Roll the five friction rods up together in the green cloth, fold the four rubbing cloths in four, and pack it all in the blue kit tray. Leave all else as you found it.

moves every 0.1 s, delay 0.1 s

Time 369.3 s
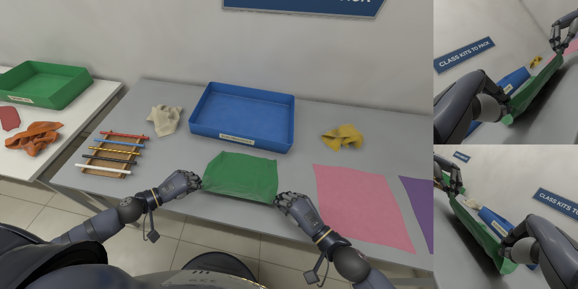C552 R550646297460569561462428558000t514542625i521552626m504549626r487547622l472549609e607605186 L484646311562569538442573463000t512459625i521450625m504451626r487453622l473451610e390610228 E510552

R495519475508495506500 L493520475505504492500e530513459
R495518474507495506500 L493518475505504492500e526508469
R495518474507496506500 L493517474504505492500e521505477
R495516473508496506500 L493516472504505491500e518504482
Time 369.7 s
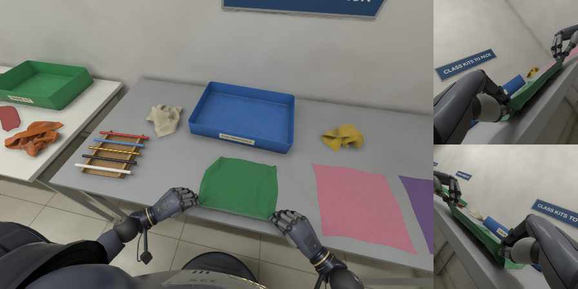C552 R547654285451558565466418546000t514542625i521552626m504549626r487547622l472549609e596608178 L482654299572558539449582472000t512459625i521451625m504450627r487453622l473451610e402614213 E510552

R495514472508496506500 L493514473505504490500e514503486
R496509478506497505500 L495509479504503493500e509502491
R497505486504498503500 L496505487502502496500e505500495
R499503494 L498503494e502500498
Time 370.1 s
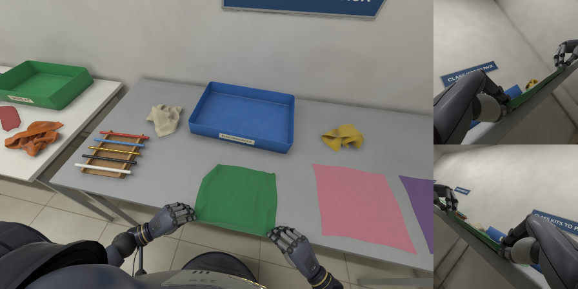C552 R545657276444548568470412537000t514542625i521552626m504549626r487547622l472549609e591609176 L479657290579547539457588479000t512459625i521451625m504450627r487453622l473451610e407615208 E510552

R500501498 L500501498
hold
hold
hold
L499500500500500499500
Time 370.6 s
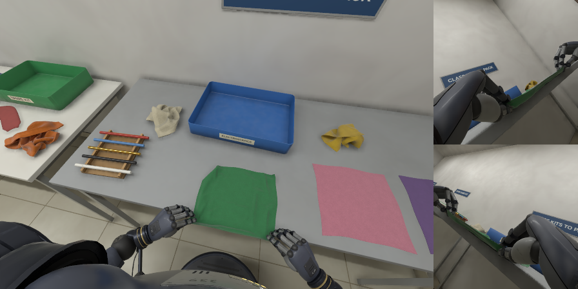C552 R545658275444547568470412537000t514542625i521552626m504549626r487547622l472549609e590609175 L480658290579547538458588479000t512459625i521451625m504450627r487453622l473451610e407615208 E510552

hold
L500500501500500500500
hold
hold
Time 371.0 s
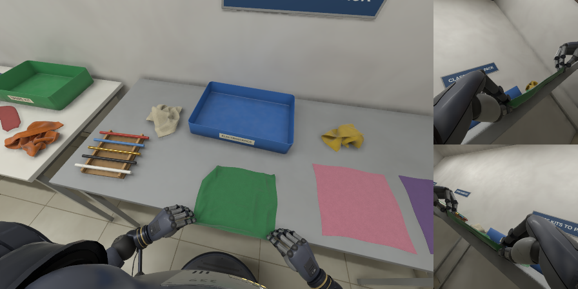C552 R545658275444547568470412537000t514542625i521552626m504549626r487547622l472549609e591609175 L480658290580547538458588479000t512459625i521451625m504450627r487453622l473451610e407615208 E510552

hold
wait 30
R500502497501499501500 L498501497
R500503495 L497502494
R500502496
